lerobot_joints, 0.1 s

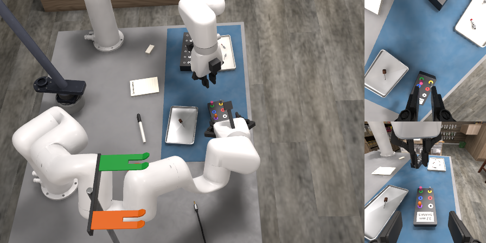R joints -41 70 64 93 3 61 -105, 584 -93 95, -32 83 -45, 93 36 0, 76. L joints 147 -52 -99 109 -56 70 -160, 512 49 132, 2 -3 -100, 73 68 0, 21. Camera 697 -1005 1376, -16 57 -81, 98 16 -9
{"right_j1.pos": -40.8, "right_j2.pos": 69.6, "right_j3.pos": 64.0, "right_j4.pos": 92.8, "right_j5.pos": 3.1, "right_j6.pos": 60.8, "right_j7.pos": -105.1, "right_grip.pos": 86, "left_j1.pos": 147.2, "left_j2.pos": -52.2, "left_j3.pos": -98.7, "left_j4.pos": 108.6, "left_j5.pos": -55.9, "left_j6.pos": 70.1, "left_j7.pos": -159.9, "left_grip.pos": 23}

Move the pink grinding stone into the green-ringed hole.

{"done": true}
